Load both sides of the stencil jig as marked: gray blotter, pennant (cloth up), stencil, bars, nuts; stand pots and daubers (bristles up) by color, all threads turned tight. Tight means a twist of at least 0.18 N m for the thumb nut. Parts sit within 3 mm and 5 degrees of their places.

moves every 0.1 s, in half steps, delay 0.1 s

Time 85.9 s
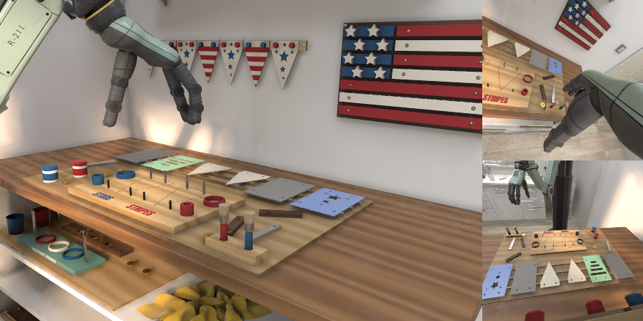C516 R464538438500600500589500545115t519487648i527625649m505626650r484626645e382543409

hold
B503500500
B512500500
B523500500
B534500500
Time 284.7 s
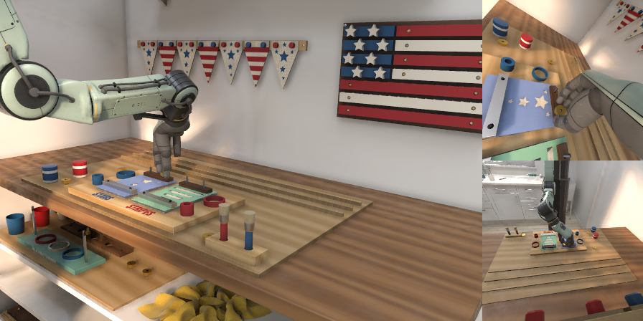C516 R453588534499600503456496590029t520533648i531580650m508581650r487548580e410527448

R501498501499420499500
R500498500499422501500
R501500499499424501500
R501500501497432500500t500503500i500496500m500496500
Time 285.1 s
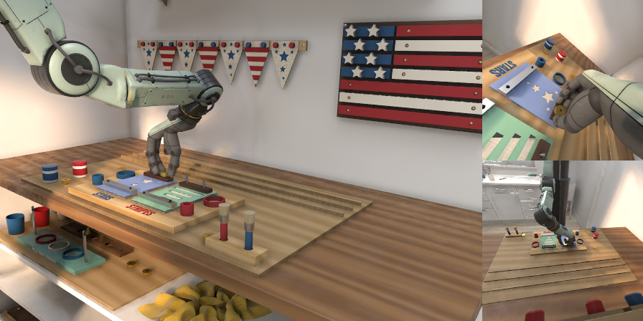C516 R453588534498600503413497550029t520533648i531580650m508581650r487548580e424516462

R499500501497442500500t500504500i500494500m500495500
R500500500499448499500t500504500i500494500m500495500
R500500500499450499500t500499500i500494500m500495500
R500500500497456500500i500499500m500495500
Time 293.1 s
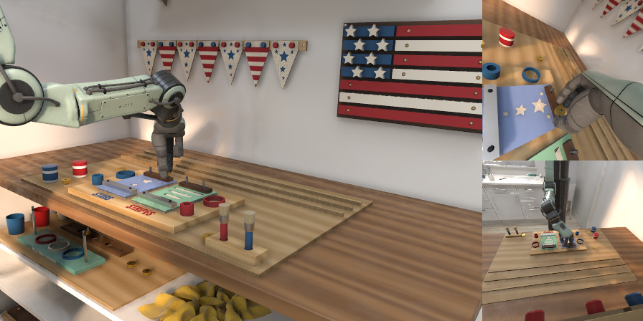C516 R453588535500600504478496597029t520532649i531580650m508581650r487549580e404529443

R503500500500426500500
R500500500497420500500
R501500501497420500500
R501500501499422501500
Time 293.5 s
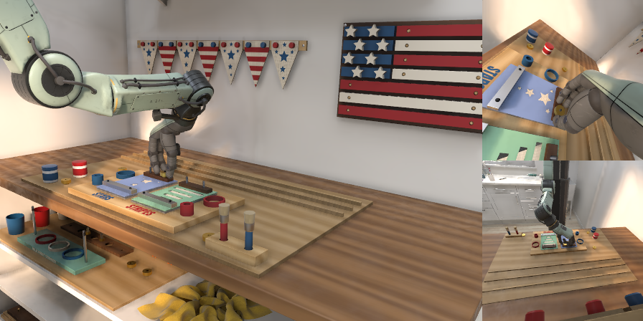C516 R453588535499600503428497569029t520532649i531580650m508581650r487549580e419521456

R500498500499426501500m500499500
R500498500497434500500t500504500i500496500m500495500
R500500500497444500500
R500500500499450499500t500504500i500495500m500495500
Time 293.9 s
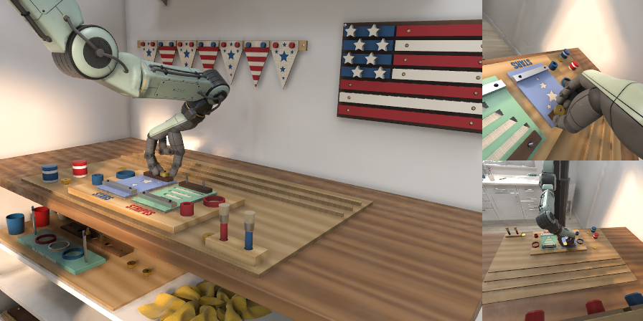C516 R453589535497600502403496526023t520535649i531577650m508577650r487549580e429509471

R499500501499452499500t500504500i500495500m500495500
R500500500499462499500t500499500i500495500m500495500
Rt499503499i499499499m500499499
R500500500500508500500t500509498i499497499m500497498r500500498
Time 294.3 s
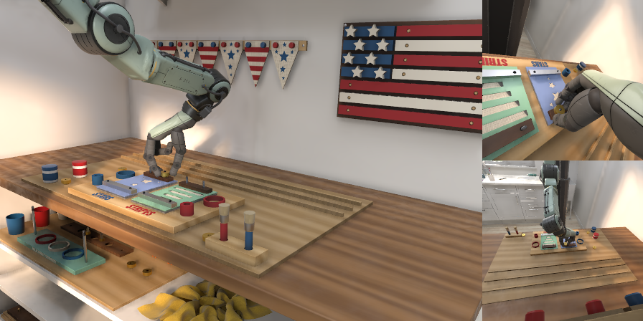C516 R453589535497600501400497500020t520534649i531574650m508573650r487549580e433500479

R501500499500532500500t500515496i499495498m499495497r500500496
R500498497500546500500t501516496i499493498
R499498499500550500500i498492498m499493497r500500496
R500500500500554500500m500492497r500500497
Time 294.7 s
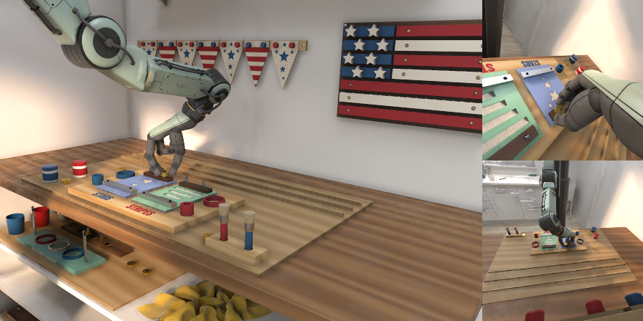C516 R453589535498600501404497529018t518537648i531573650m507574649r487549575e428510469

R499500501500562500500t503515496r500500497
R499500499501570501500m500493498r500501497
R499500499503574500500
R497500500501578499500r500501497
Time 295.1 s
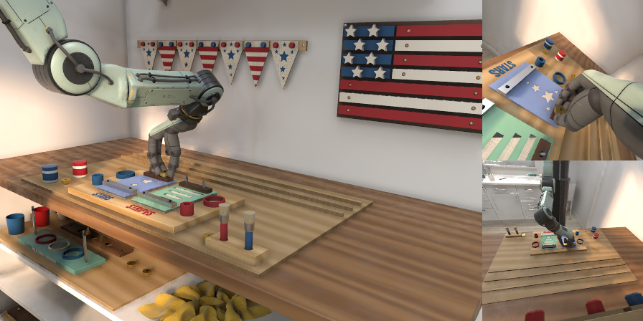C516 R453589535498600502431497573017t519537649i531573650m508573650r487550571e418522455

R497500500500580500500
R497500500500576500500r500501497
R497500500501570499500
R497500500501566499500
